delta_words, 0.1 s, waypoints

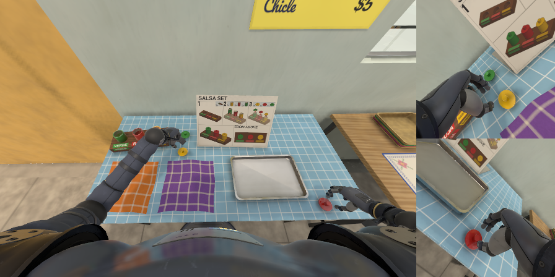R 552 656 123, 0 100 1, -18 0 98, 30, tips 15 24 125, 24 69 125, 6 70 126, -10 40 66, -22 39 60. L -172 630 411, 0 100 0, -19 0 -98, 28, tips 15 -26 124, 23 -68 126, 6 -69 125, -10 -40 65, -22 -39 59. Base. Head 0 55. Camera 721, 0 82 57, 100 0 0

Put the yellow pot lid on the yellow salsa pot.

R left 1 up 1 close 1t500500500i500500500m500500499r500500501l501500500 L right 14 down 15 near 5 tipaway 0 open 2t500501499i500499500m500500499r501500500l501500500 B500500500 E503500
